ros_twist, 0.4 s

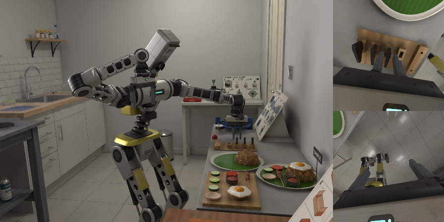R 300 -290 325, 0 0 -100, 0 -100 0, 110. L 474 246 66, 0 0 -100, -87 -49 0, 25. Base. Camera 1213 -1162 534, -65 73 -19, 75 66 -4

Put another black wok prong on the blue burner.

right_twist: {linear: {x: 0.000, y: 0.000, z: 0.000}, angular: {x: 0.00, y: 0.00, z: 0.00}}
right_gripper: {position: 0.110}
left_twist: {linear: {x: 0.001, y: -0.001, z: -0.038}, angular: {x: 0.00, y: 0.00, z: 0.00}}
left_gripper: {position: 0.025}
cmd_vel: {linear: {x: 0.000, y: 0.000}, angular: {z: 0.000}}
